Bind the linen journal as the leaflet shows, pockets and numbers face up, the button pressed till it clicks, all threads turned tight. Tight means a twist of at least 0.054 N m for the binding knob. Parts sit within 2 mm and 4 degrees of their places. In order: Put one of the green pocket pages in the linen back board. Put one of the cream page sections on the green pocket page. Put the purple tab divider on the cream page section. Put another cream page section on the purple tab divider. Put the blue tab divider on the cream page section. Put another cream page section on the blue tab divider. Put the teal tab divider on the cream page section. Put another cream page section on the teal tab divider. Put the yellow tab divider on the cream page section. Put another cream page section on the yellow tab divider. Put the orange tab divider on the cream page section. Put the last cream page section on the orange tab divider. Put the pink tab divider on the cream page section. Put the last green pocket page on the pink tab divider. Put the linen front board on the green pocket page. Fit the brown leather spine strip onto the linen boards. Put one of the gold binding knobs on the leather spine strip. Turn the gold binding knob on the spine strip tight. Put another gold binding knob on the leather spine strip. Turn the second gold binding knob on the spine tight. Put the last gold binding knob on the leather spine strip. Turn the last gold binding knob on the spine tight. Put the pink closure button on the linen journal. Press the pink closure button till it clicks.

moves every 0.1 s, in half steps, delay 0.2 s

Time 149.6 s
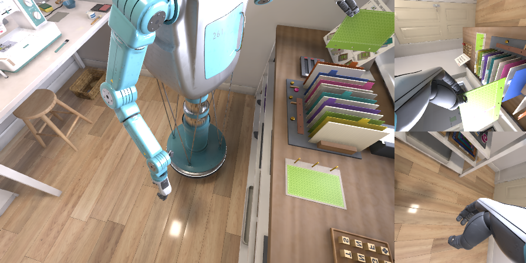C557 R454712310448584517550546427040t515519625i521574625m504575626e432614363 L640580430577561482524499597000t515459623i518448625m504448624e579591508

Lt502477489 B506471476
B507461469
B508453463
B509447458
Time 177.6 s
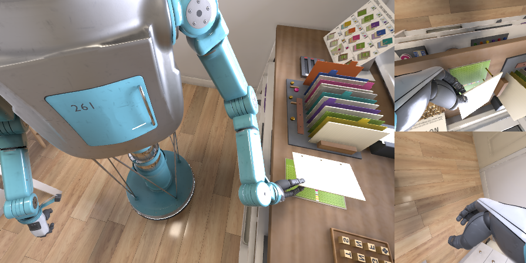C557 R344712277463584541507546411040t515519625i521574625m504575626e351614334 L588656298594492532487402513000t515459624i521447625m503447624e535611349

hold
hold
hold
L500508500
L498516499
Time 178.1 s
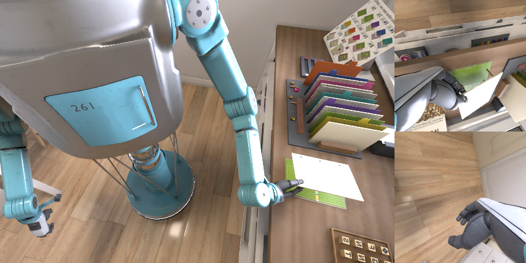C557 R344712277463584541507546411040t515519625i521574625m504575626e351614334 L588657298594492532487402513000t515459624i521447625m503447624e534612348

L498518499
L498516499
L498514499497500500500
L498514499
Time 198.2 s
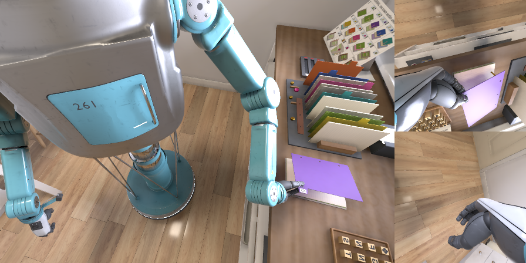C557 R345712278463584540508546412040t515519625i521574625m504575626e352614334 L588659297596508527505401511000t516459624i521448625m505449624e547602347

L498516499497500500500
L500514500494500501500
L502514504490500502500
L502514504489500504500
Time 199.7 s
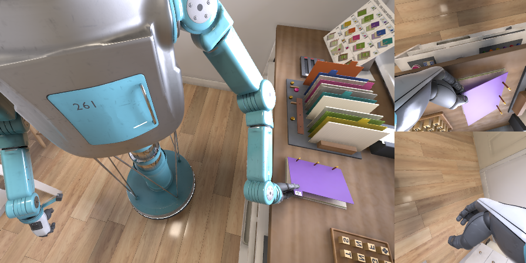C557 R345712278463584540508546412040t515519625i521574625m504575626e352614334 L588667297596512526507402517000t516461624i521447625m505447625e545604348

Lt500505500i500495500m500495500
Li500495500m500495500
Lm499496500
Lt500502500
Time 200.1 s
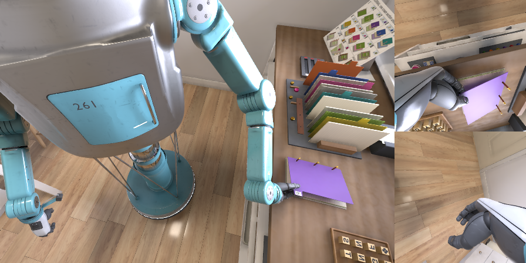C557 R345712278463584540508546412040t515519625i521574625m504575626e352614334 L588667297596511526507402517004t515463624i521444625m505444625e545604348

hold
hold
hold
L483500505
L465500508
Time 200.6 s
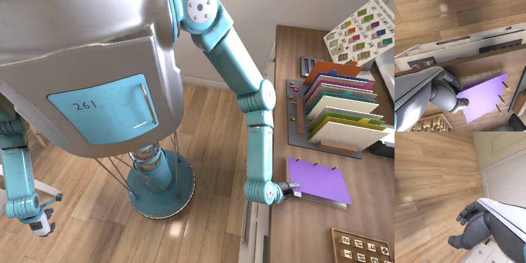C557 R345712278463584540508546412040t515519625i521574625m504575626e352614334 L588667297596511526507402517012t515466624i521440625m504440625e545604348

L456498510
L454496509
L457492506
L462490505
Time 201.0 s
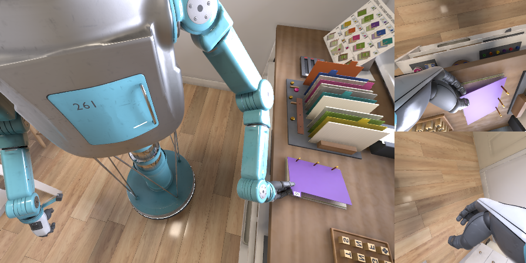C557 R345712278463584540508546412040t515519625i521574625m504575626e352614334 L582667298596512526507402517012t515466624i521440625m504440625e544605350

L477492502
hold
hold
hold
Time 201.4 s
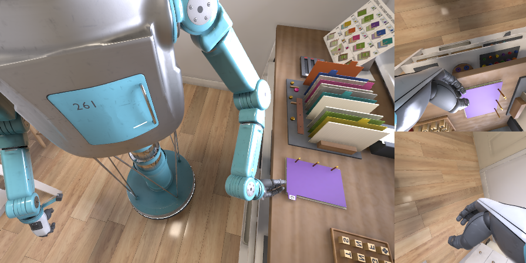C557 R345712278463584540508546412040t515519625i521574625m504575626e352614334 L574665299596512526507402517012t515466624i521440625m504440625e543606351

Le487510503
L498500499e471522510
Le457532514
L500500500e450534514
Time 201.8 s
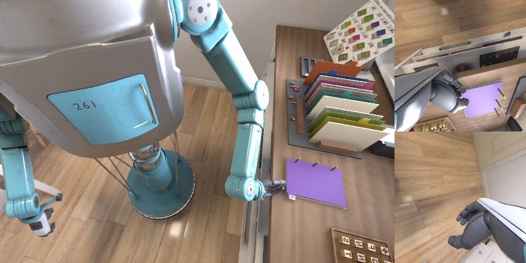C557 R345712278463584540508546412040t515519625i521574625m504575626e352614334 L574665299596512526507402517012t515466624i521440625m504440625e540609352

Le446532513
Le444530509
Le441528503
Le438524501
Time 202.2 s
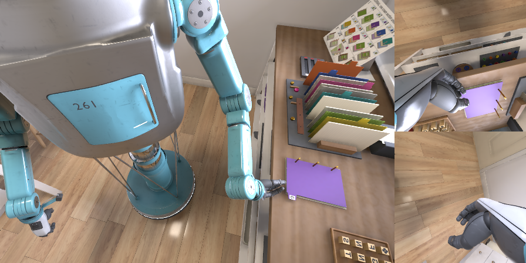C557 R345712278463584540508546412040t515519625i521574625m504575626e352614334 L574665299596512526507402517012t515466624i521440625m504440625e532614355

Le436522497
Le435518491
Le445514489
hold
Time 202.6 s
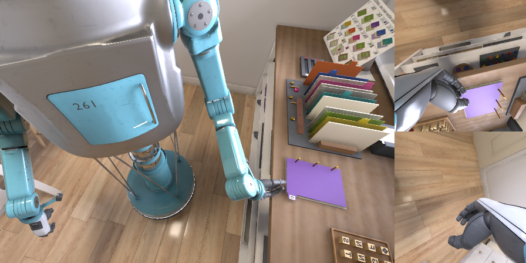C557 R345712278463584540508546412040t515519625i521574625m504575626e352614334 L574665299596512526507402517012t515466624i521440625m504440625e518619355

hold
hold
L502498504498498499500
L511482512490498502500e512498523
L522464523481496505500e529496547
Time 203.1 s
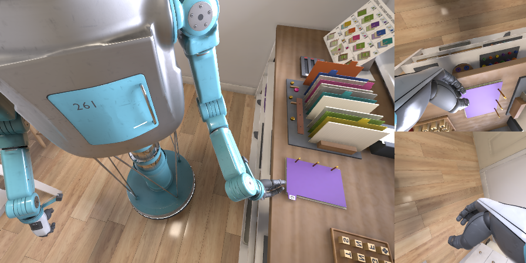C557 R345712278463584540508546412040t515519625i521574625m504575626e352614334 L574665299596511526507402517012t515466624i521440625m504440625e511621354

L538450539472496506500
L548444549467496506500
L554442554464494507500
L555444556461494507500
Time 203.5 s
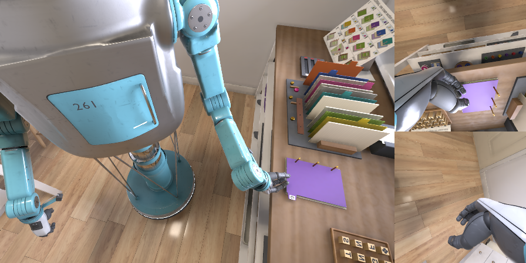C557 R345712278463584540508546412040t515519625i521574625m504575626e352614334 L579659304595518527509405530012t515466624i521440625m504440625e516620363

L557446557461494507500
L556446558464494507500
L556448558464494507500
L556448558464494507500
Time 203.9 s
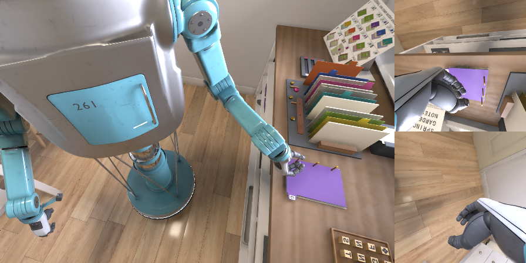C557 R345712278463584540508546412040t515519625i521574625m504575626e352614334 L592645318592532523513421559012t515466624i521440625m504440625e521615383

L557448560464494507500e504474552
L557450560464494507500e503474547
L557452560464494507500e505472545
L554454557464494507500e508472540
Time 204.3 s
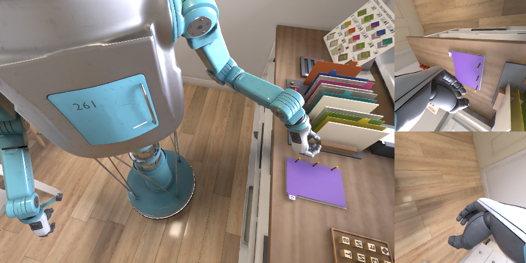C557 R345712278463584540508546412040t515519625i521574625m504575626e352614334 L604634330589542516513441579012t515466624i521440625m504440625e522609395

L545462547469496506500e506478531
L533472535479498504500
L518484520489498501500
hold
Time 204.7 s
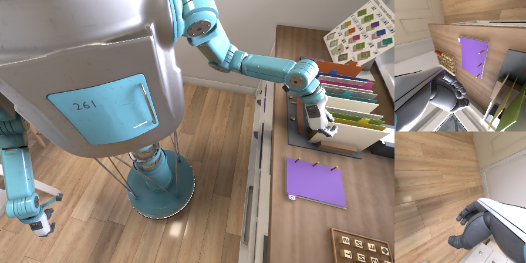C557 R345712278463584540508546412040t515519625i521574625m504575626e352614334 L615625341586550508513462592012t515466624i521440625m504440625e524604402

hold
hold
hold
B499501500
B492506500
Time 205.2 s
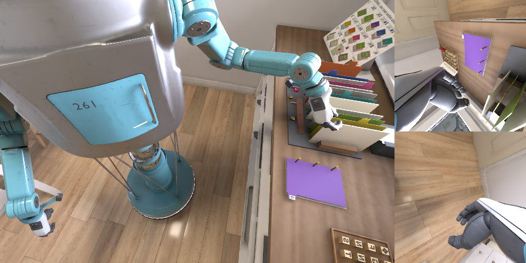C557 R345712278463584540508546412040t515519625i521574625m504575626e352614334 L616624343586550507512465593012t515466624i521440625m504440625e524604402

B480514500
B468522500
B461528500
B460529500
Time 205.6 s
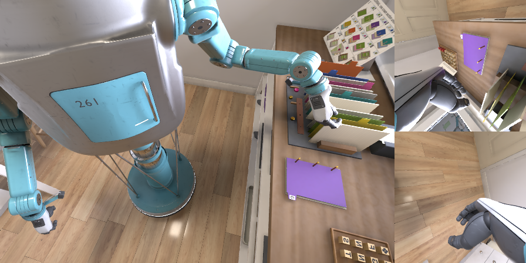C557 R347712284463584541508546412040t515519625i521574625m504575626e355614344 L618624349586550508512465593012t515466624i521440625m504440625e526604411

B465525500
B474518500
B487509500
hold
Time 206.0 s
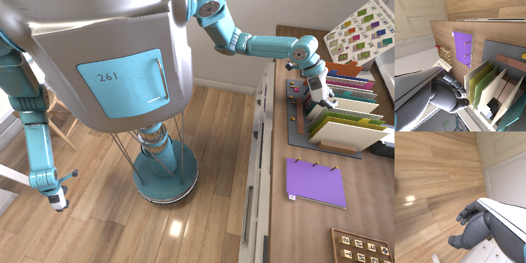C557 R352711305463584540508546411040t515519625i521574625m504575626e360614362 L623624370586550507512465593012t515466624i521440625m504440625e531604430

hold
hold
hold
hold
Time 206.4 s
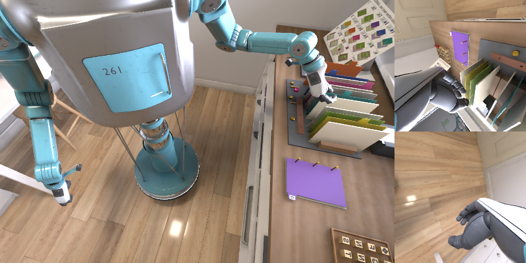C557 R353712306463584540508546412040t515519625i521574625m504575626e360614363 L624624372586550507512465593012t515466624i521440625m504440625e532604431

hold
L511508512493498502500
L523516529483498505500
L534526541475496505500
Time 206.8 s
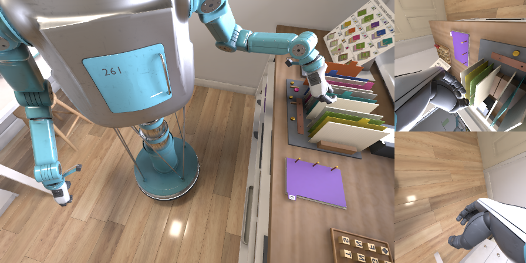C557 R353712306463584540508546412040t515519625i521574625m504575626e360614363 L624624372586550507512465593012t515466624i521440625m504440625e532604431

L539532544471494504500
L535530536475494505500
L525524526482496503500
L514512511
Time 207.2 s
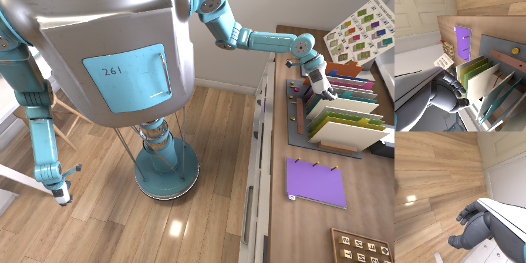C557 R353712306463584540508546412040t515519625i521574625m504575626e360614363 L631630380584554501510484598012t515466624i521440625m504440625e531602433

L505504504497500500500
hold
hold
hold
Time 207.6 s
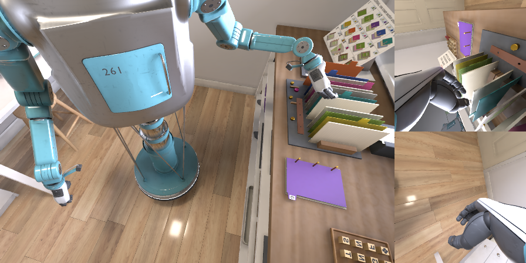C557 R353712306463584540508546412040t515519625i521574625m504575626e360614363 L634633382583555498509490599012t515466624i521440625m504440625e532603432

hold
L498500499
L498500496
hold
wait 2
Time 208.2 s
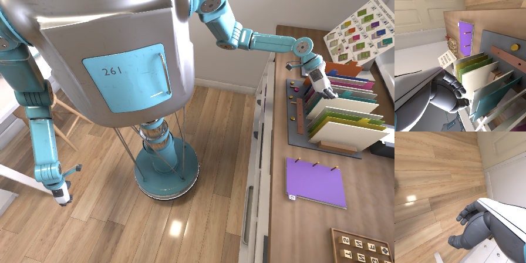C557 R353712306463584540508546412040t515519625i521574625m504575626e360614363 L634633382583555498509490599012t515466624i521440625m504440625e532603432

L502518507497500500500
L503534513494502501500
L502538510
L500532503
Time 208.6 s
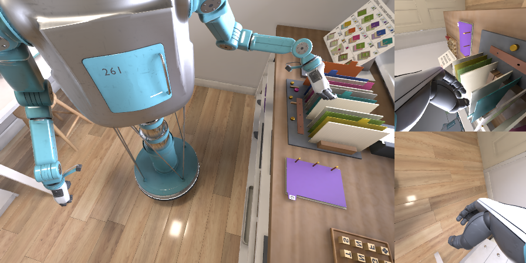C557 R353712306463584540508546412040t515519625i521574625m504575626e360614363 L634636383583555496510492599012t515466624i521440625m504440625e531603432

L498528499
L498524499
L500516500
hold
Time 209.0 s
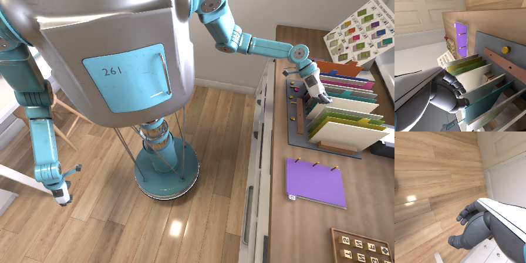C557 R353712306463584540508546412040t515519625i521574625m504575626e360614363 L634642383583555496510493599012t515466624i521440625m504440625e531605430

hold
Lt500497500i500502500m500502500
Lt500495500i500504500m500504500
Li500504500m500504500
Lt500495500i500505500m500504500
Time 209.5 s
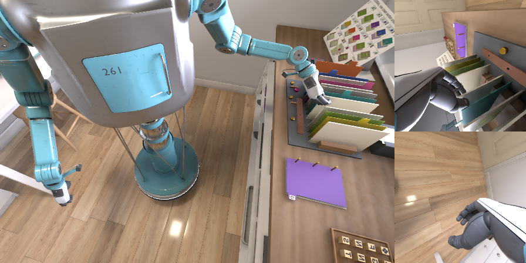C557 R353712306463584540508546412040t515519625i521574625m504575626e360614363 L634643383583555496510493599009t515465624i521441625m504441625e531605429

Lt500496500i500505500m500504500
Lt500499500i500505500m500505500
Lt500494497i500504498m500501499
Lt502481492i499510495m500504497
